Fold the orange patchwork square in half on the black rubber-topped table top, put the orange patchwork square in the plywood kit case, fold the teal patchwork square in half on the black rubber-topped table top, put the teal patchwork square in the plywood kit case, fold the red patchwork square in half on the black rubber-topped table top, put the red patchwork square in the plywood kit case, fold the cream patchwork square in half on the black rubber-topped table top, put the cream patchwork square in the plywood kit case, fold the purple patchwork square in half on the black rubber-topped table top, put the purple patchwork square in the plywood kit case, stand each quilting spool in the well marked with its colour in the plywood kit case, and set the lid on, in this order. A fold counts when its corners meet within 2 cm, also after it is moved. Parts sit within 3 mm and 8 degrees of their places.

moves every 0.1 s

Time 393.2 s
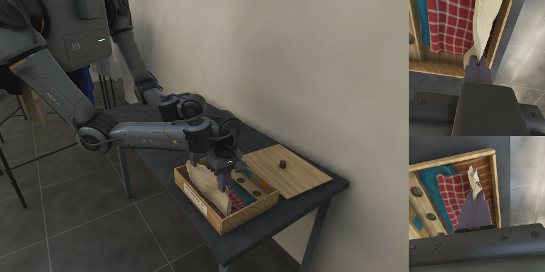C529 R516630399500600500416500445002e428584403 L493631433500600500416500446002e442586499

hold
hold
hold
hold
R503504500 L503502503
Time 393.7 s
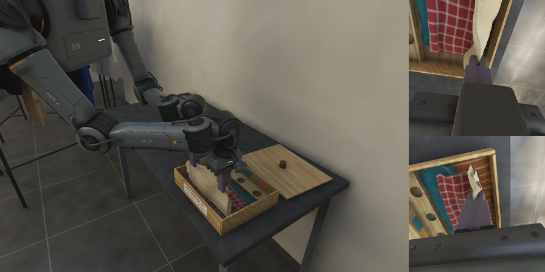C529 R516630399500600500416500445002e428584403 L493631433500600500416500446002e442586499

R505508501 L506504505500499500500
R507509504 L507507507
R507509506500499499500 L506509507
R507511508 L507510508500500499500
R508512509501500498500 L509511509501500498500
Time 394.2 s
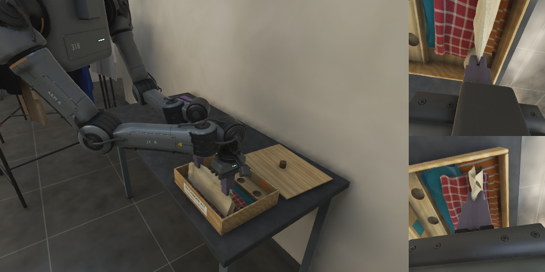C529 R520636402500600500417500444002e430582402 L497636437501600500417501445002e440586500

R511511509 L510512509
R511510508502500498500 L510511508501500498500
R511509507502500497500 L511509507502500497500
R510509507 L511509507
R511511507501500498500 L511510507501500498500
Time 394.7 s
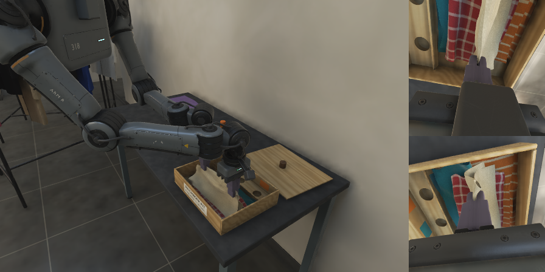C529 R526642406504600503417505444002e434580401 L503641441504600503417505445002e440586500

R512512508502500497500 L512512508502500497500
R512512508502500496500 L512513508502500497500
R512512508502501497500 L512512508502500497500
R512510507502500497500 L512510508501501497500
R512508508 L512508507501501497500
